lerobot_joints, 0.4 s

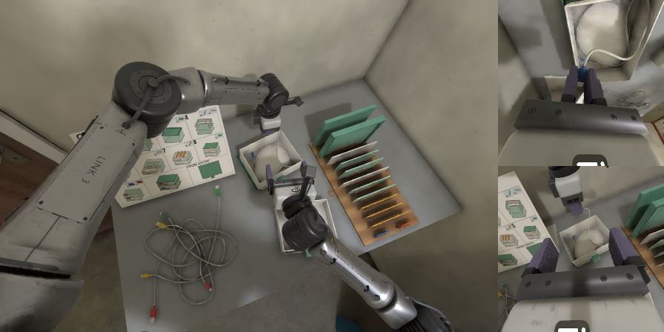R joints 25 25 -61 121 -18 -58 -125, 473 -8 240, 86 39 -32, 41 -91 -1, 85. L joints 86 9 -123 56 107 -60 -17, 637 86 160, 0 0 -100, -88 -48 0, 14. Torso joints 576. Base. Head 17 66. Camera 217 17 802, 39 12 -91, 29 -96 0
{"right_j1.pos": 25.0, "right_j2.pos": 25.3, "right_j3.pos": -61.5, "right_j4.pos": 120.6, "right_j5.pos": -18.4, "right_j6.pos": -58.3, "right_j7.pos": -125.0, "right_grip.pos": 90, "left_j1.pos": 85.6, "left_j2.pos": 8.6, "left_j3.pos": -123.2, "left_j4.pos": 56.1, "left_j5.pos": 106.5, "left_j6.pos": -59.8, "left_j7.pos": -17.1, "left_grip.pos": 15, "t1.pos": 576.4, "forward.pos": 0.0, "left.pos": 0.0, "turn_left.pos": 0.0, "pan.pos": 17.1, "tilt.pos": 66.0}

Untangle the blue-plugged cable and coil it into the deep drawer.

{"right_j1.pos": 23.6, "right_j2.pos": 26.7, "right_j3.pos": -61.8, "right_j4.pos": 128.9, "right_j5.pos": -18.7, "right_j6.pos": -64.5, "right_j7.pos": -126.7, "right_grip.pos": 90, "left_j1.pos": 84.6, "left_j2.pos": 15.2, "left_j3.pos": -123.7, "left_j4.pos": 67.6, "left_j5.pos": 99.7, "left_j6.pos": -55.7, "left_j7.pos": -5.4, "left_grip.pos": 0, "t1.pos": 576.1, "forward.pos": 0.1, "left.pos": -0.1, "turn_left.pos": 0.0, "pan.pos": 17.1, "tilt.pos": 66.0}
